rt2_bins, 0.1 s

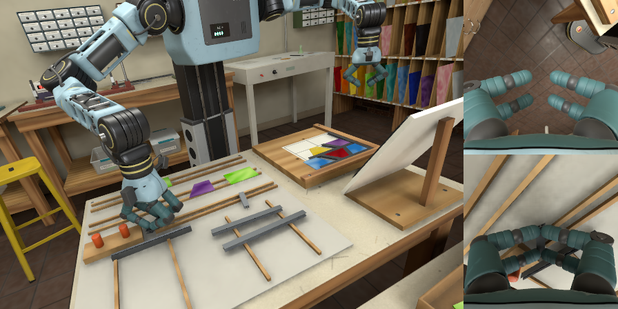R 358 -451 859, 0 0 -100, 83 56 0, 0, tips 19 -8 109, 19 8 108, -19 8 108, -19 -8 108. L 397 331 979, 0 0 -100, -86 -51 0, 20, tips 19 18 109, 19 -18 109, -19 -18 109, -19 18 109. Base. Camera 818 -554 1211, -74 52 -43, 62 77 -13

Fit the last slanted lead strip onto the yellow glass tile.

0 129 135 137 128 128 130 255 128 128 128 128 128 128 128 128 128 128 128 128 128 128 128 128 128 128 210 128 128 128 128 128 128 128 128 128 128 128 128 128 128 128
